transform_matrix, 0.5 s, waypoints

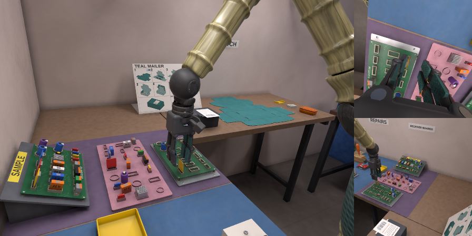R 617 -232 83, 0 0 -100, 91 42 0, 36. Base. Camera 651 370 448, -3 -93 -37, -100 1 6
matrix: -0.418 0.908 0.005 0.617 0.908 0.418 -0.002 -0.232 -0.004 0.003 -1.000 0.083; gripper: 0.036
base: 0.000 0.000 0.000

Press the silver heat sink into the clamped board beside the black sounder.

matrix: -0.418 0.908 0.002 0.715 0.908 0.418 -0.003 -0.137 -0.003 0.001 -1.000 0.057
